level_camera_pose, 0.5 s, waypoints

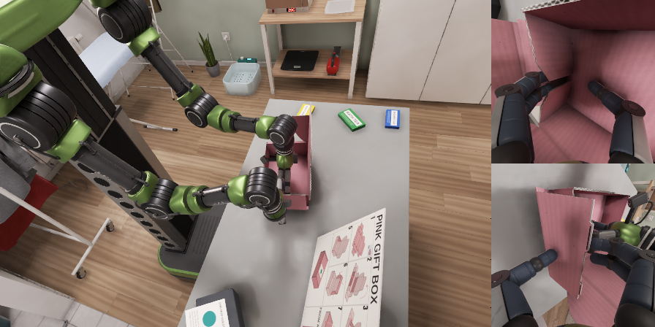R -38 782 466, 14 74 66, -5 -66 75, 44, tips 0 -30 129, 12 30 131, -12 31 131. L -26 854 529, -11 78 -62, 10 63 77, 51, tips 0 31 144, 12 -38 147, -12 -38 147. Base. Camera 1769, -15 78 61, 98 19 0
R490696366514574566495434575044t500500500i500500500m500500500 L493713382489578438510563577051t500500500i500500500m500500500 B500500500

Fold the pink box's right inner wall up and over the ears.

R489704347517583552508446584045t500499501 L493714382489578438509563577059t500508501i500501500
